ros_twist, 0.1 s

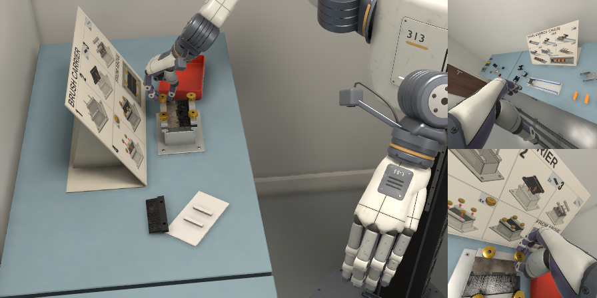R 154 -648 958, 0 0 -100, 29 -96 0, 19, tips 15 30 124, 24 63 125, 7 63 126, -10 40 64, -21 39 57. L 629 68 1285, 0 0 -100, -100 0 0, 96, tips 15 12 123, 21 -106 124, 4 -106 125, -13 -107 122, -28 -104 102. Camera 1237 217 1998, -63 -40 -66, -52 85 -1

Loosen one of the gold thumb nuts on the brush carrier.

right_twist: {linear: {x: 0.000, y: 0.000, z: 0.000}, angular: {x: -0.01, y: -0.04, z: 0.65}}
right_gripper: {position: 0.003}
right_thumb: {thumb_x: 0.000, thumb_y: 0.000, thumb_z: 0.000}
right_index: {index_x: -0.002, index_y: -0.009, index_z: -0.001}
right_middle: {middle_x: 0.000, middle_y: 0.000, middle_z: 0.000}
right_ring: {ring_x: 0.000, ring_y: 0.000, ring_z: -0.010}
right_little: {little_x: 0.000, little_y: 0.000, little_z: 0.000}
left_twist: {linear: {x: 0.000, y: 0.000, z: 0.000}, angular: {x: 0.00, y: 0.00, z: 0.00}}
left_gripper: {position: 0.096}
left_thumb: {thumb_x: 0.000, thumb_y: 0.000, thumb_z: 0.000}
left_index: {index_x: 0.000, index_y: 0.000, index_z: 0.000}
left_middle: {middle_x: 0.000, middle_y: 0.000, middle_z: 0.000}
left_ring: {ring_x: 0.000, ring_y: 0.000, ring_z: 0.000}
left_little: {little_x: 0.000, little_y: 0.000, little_z: 0.000}
